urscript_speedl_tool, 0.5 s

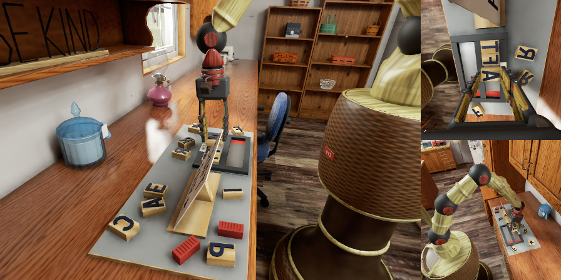R 27 317 663, 8 100 -3, -98 8 19, 49. Camera 396, 2 45 89, 100 -4 0

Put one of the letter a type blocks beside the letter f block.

speedl(in_tool([-0.001, 0.000, 0.002, 0.00, 0.00, -0.02]), a=5)
rq_move(182)
